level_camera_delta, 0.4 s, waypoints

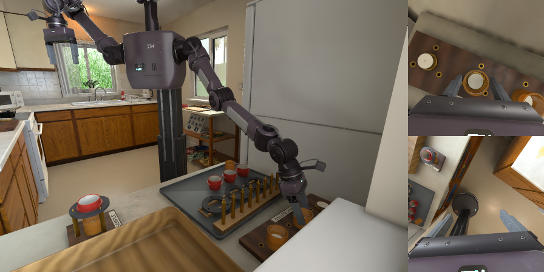R -578 -90 876, 0 100 0, -96 0 27, 110. L 307 400 535, 30 92 -23, -60 -1 -80, 65. Base. Camera 452, 0 26 97, 100 1 0

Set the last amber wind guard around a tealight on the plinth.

R500500500500500500500 L495446512499499500500 B500500500
